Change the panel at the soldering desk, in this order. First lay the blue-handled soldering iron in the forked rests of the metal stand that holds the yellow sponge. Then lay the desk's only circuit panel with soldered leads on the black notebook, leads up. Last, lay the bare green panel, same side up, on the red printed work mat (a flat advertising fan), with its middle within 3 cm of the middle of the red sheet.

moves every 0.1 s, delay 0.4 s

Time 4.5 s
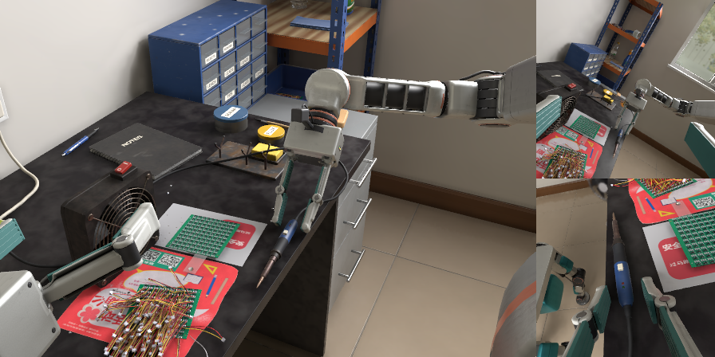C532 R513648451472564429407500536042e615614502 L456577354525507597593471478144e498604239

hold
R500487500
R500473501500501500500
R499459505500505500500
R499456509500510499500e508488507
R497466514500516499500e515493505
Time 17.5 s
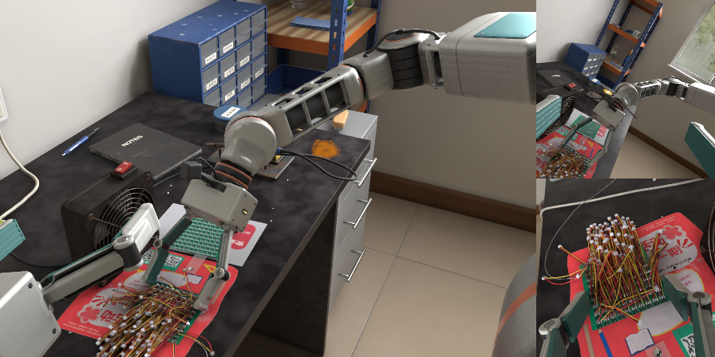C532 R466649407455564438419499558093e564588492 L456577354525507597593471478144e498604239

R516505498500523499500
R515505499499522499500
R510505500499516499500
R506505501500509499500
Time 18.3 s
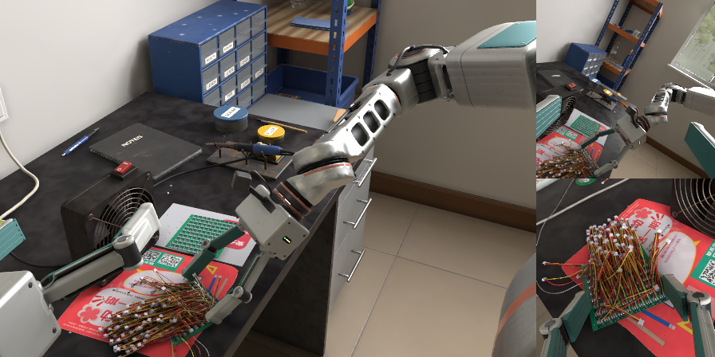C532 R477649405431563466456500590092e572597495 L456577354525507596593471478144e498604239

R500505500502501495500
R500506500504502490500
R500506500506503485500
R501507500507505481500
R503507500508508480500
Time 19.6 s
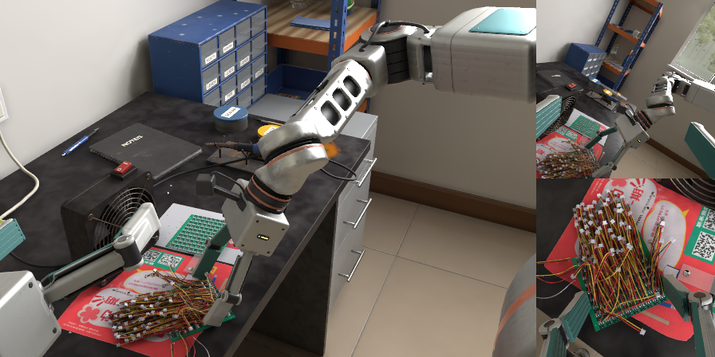C532 R479649404454588488476500597094e554583484 L456577354525507597593471478144e498604239

R518506500500524496500
R518505500500524497500
R518505499500524497500
R518505499500524498500
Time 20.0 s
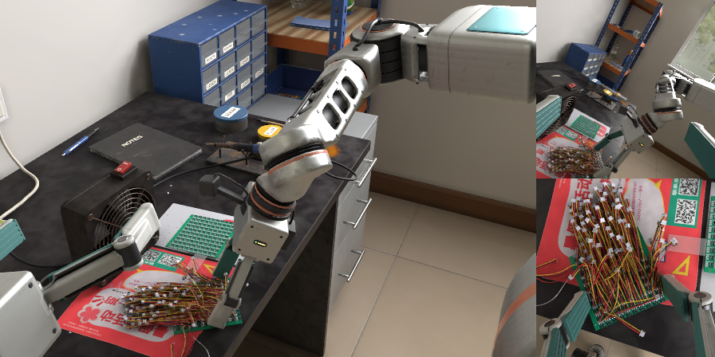C532 R484649404460592501502500600094e549580479 L456577354525507597593471478144e498604239

R518505499500524498500
R518505500500523499500
R518505500500522499500
R515505500500519499500
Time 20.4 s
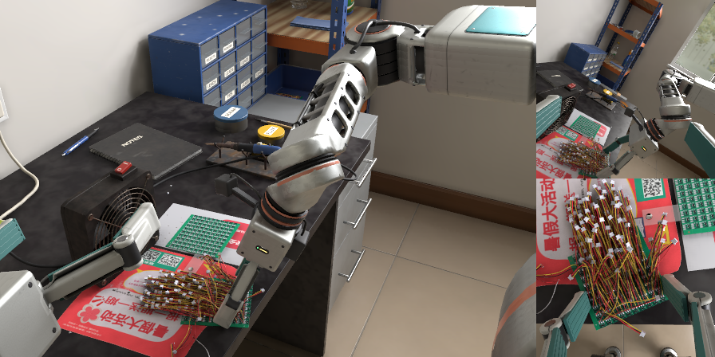C532 R489649404464593511530500595093e546579474 L456577354525507597593471478144e498604239

R512505500500515499500
R508505500500509499500
R505505500
hold
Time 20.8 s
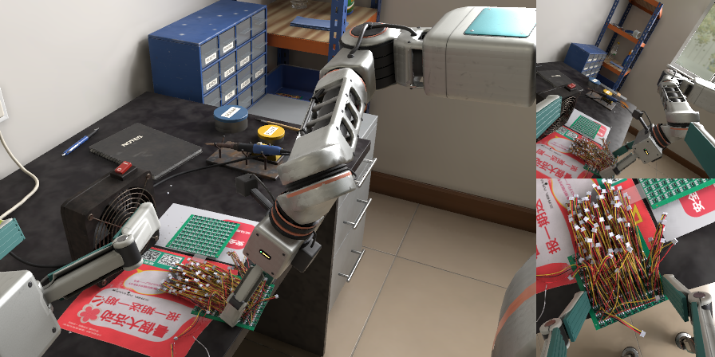C532 R494649404468593519552501585093e544579470 L456577354525507597593471478144e498604239

hold
R501497500
R502494500500500499509e498489500
R503494500502498502500e497482498
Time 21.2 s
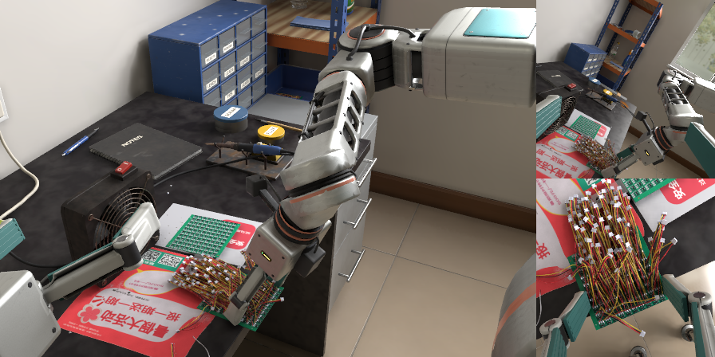C532 R497649404470593523563501578093e542579468 L456577354525507597593471478144e498604239

R503496499504496505515e495476496
R505498497506492509500e494473492
R506499497508490512504e492470488
R507499497509489514500e491468483
R507499497510489514503e490467478
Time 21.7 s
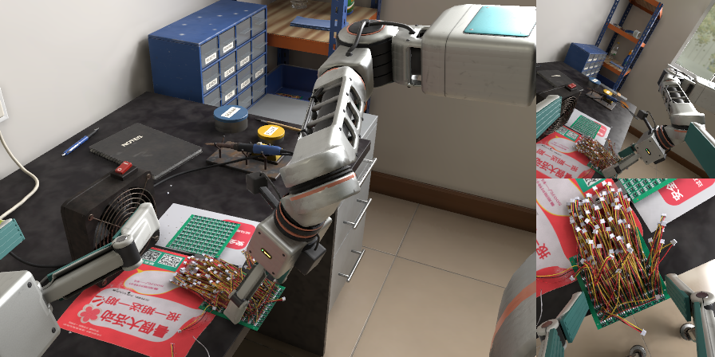C532 R497648404470593523563500578102e542576468 L456577354525507597593471478144e498604239

R505502497508490512500e490468474
R503507498507492509500e491472472
R501511500e493482478
R500513501502498502500e496493485
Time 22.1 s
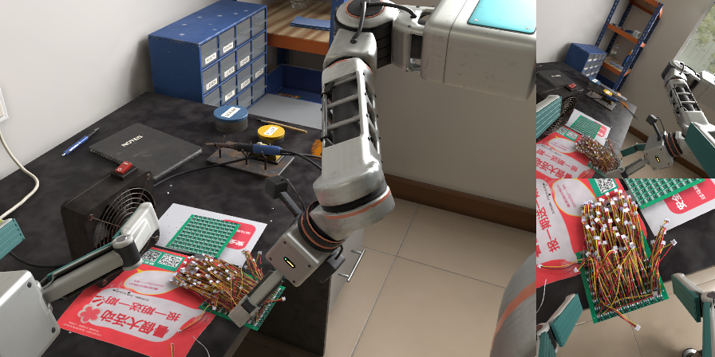C532 R499647403456585527554501584111e539566464 L456577354525507597593471478144e498604239

R500510501e498500494
Re499501498
hold
R500501500500500500471
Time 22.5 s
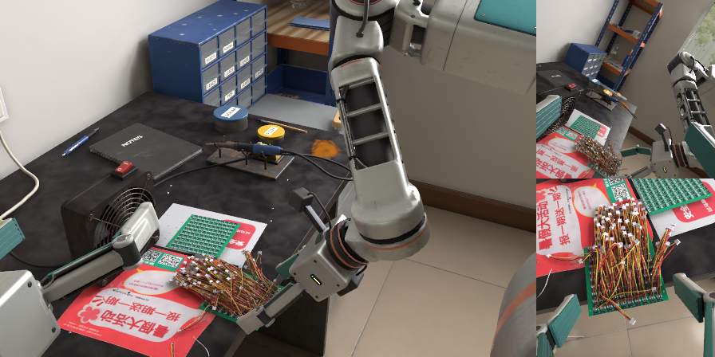C532 R501649402443576529545499589114e536556455 L456577354525507597593471478144e498604239

hold
R500500500
hold
hold
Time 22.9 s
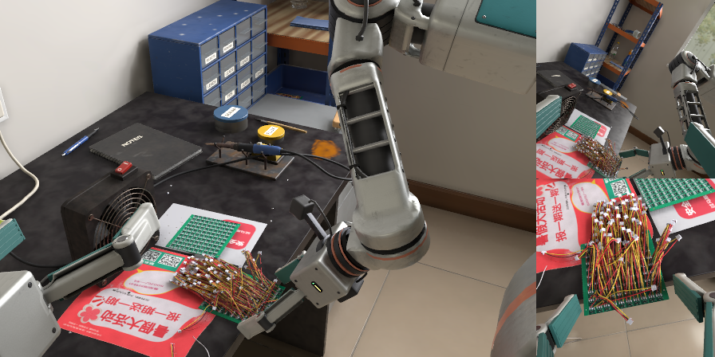C532 R501651402442576530545499589114e535556454 L456577354525507597593471478144e498605239

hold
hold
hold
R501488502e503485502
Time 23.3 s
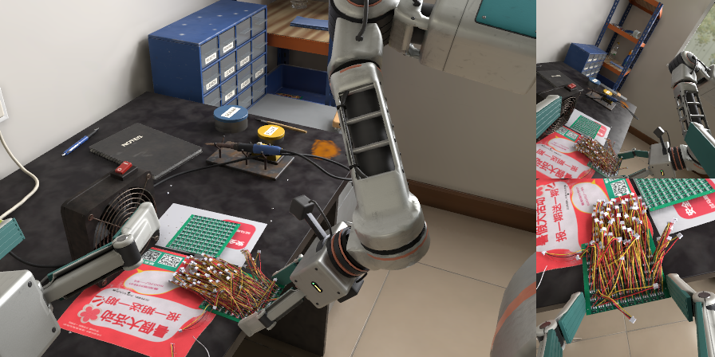C532 R501651402442576530545499589100e535556454 L456577354525507597593471478144e498604239

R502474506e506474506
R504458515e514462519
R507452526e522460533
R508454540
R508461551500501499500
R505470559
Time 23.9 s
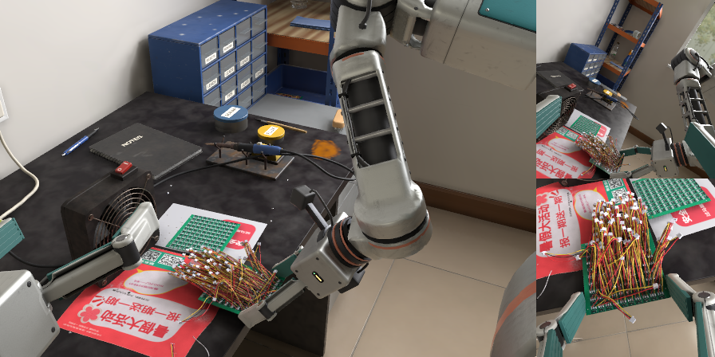C532 R501646403442576529545500590101e536552454 L456577354525507597593471478144e498604239

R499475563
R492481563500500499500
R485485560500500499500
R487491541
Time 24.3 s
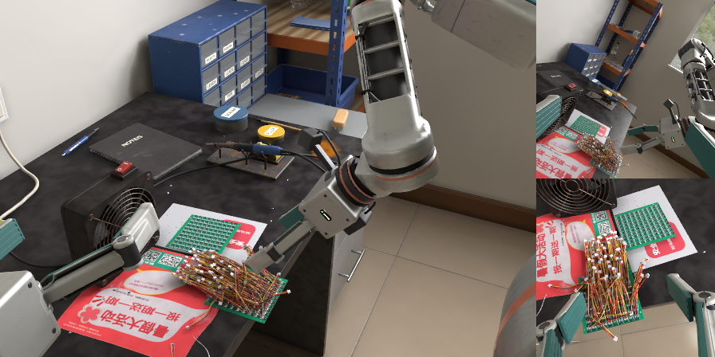C532 R504631417442576529545500589101e546540468 L456577354525507597593471478144e498604239

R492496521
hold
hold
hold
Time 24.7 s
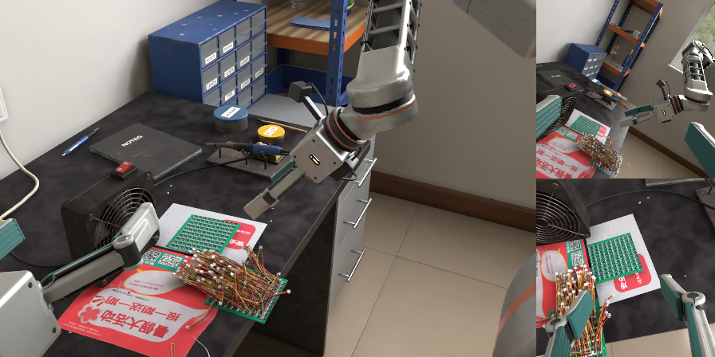C532 R500624439443577529545499589085e563536488 L456577354525507597593471478144e498604239

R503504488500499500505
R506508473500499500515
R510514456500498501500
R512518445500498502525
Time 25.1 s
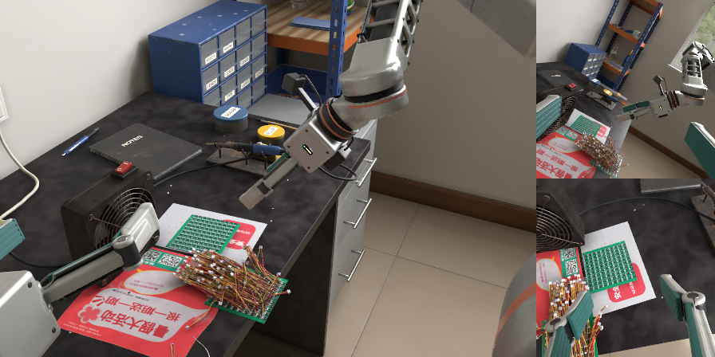C532 R499623442443577529545499589085e567536492 L456577354525507597593471478144e498604239

R514521439500497502500
R513523438500497501506e454510443
R508529445500497501500e458508436
R501535455e465512443
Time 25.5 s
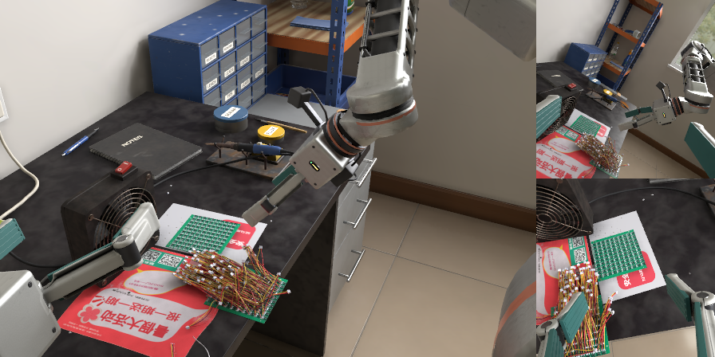C532 R502627432443577528544499590105e561537487 L456577354525507597593471478144e498604239

R495537470500498501500
R491533483
R493522493
hold
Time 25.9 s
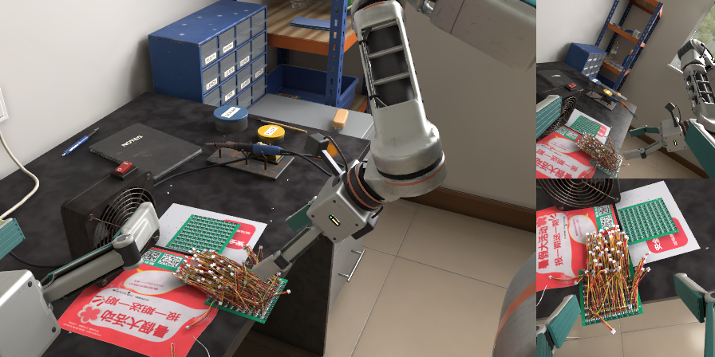C532 R505635411440576527541500591116e545541468 L456577354525507596593471478144e498604239

R499503500
hold
hold
R500505501
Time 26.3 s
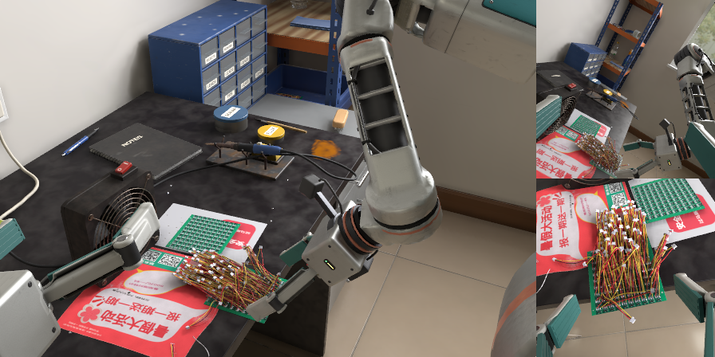C532 R503646405440575526540500592116e538547457 L456577354525507597593471478144e498604239

R499510501
R499514501500499499500e498506497
R499514501e498503495
R499509501
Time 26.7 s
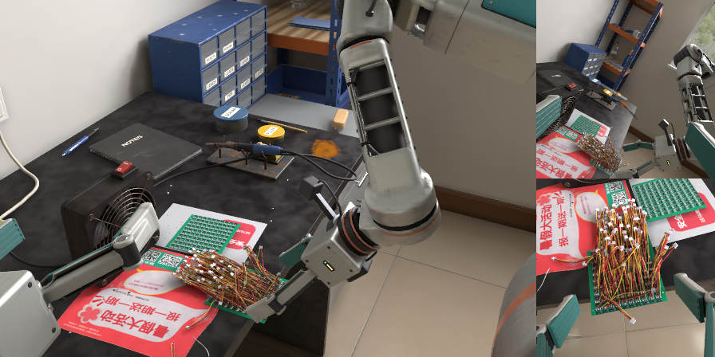C532 R503646405439575526540500592116e538548457 L456577354525507597593471478144e498604239

hold
hold
R500500500500500500469
hold
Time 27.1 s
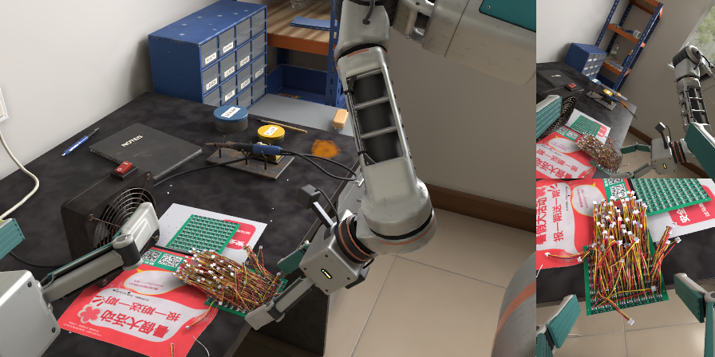C532 R502650406440576526539500592116e537550456 L456577354525507597593471478144e498604239

hold
hold
hold
hold
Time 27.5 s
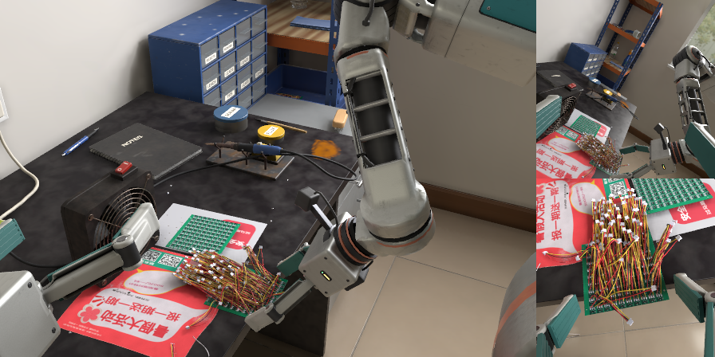C532 R502651406440576525539500592116e537550456 L456577354525507597593471478144e498604239

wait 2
R501488502
R502474506
R503458515
R504451525
R504453538
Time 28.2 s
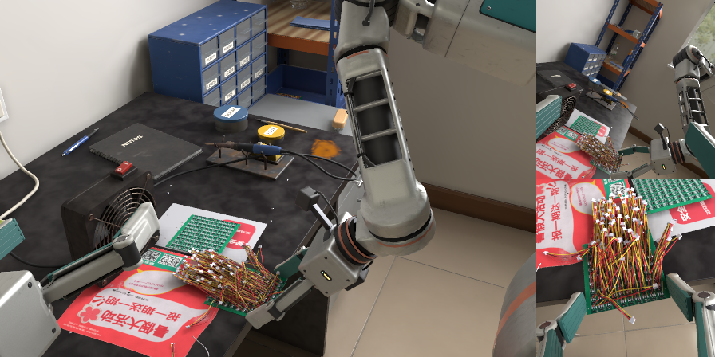C532 R502651406440576525539500592100e537550456 L456577354525507597593471478144e498604239

R504459548500501499500e543467551
R500467556e549474555
R494473560500501499500e552483553
R486479561500501499500e551490548
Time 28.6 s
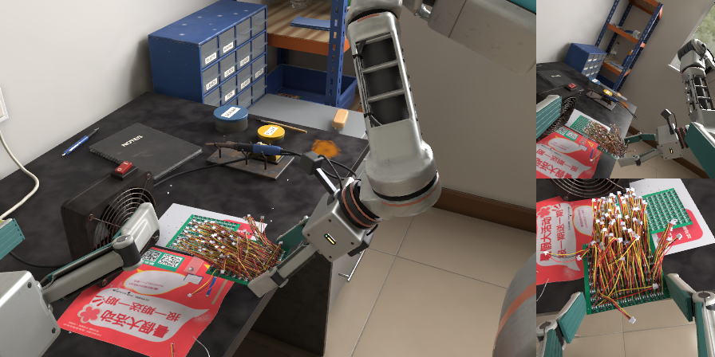C532 R504637412440576525539500592100e542541463 L456577354525507597593471478144e498604239

R479484561
R472488559500501500500
R468492559500501500500
R465494557500501500500e526507521
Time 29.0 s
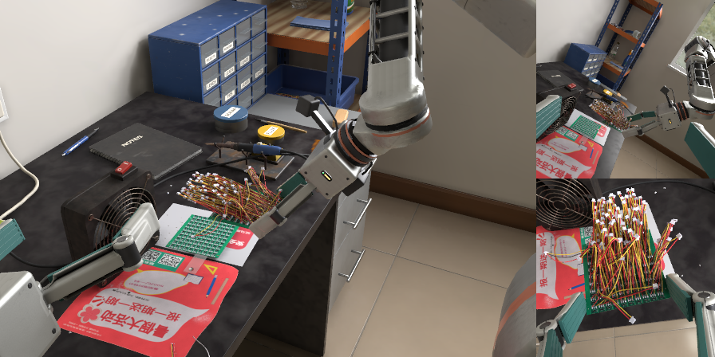C532 R503626431441577525539500592100e559532481 L456577354525507597593471478144e498604239

R463496556500501500500
R461496555
R460498554500501500500
R460498554e502510505
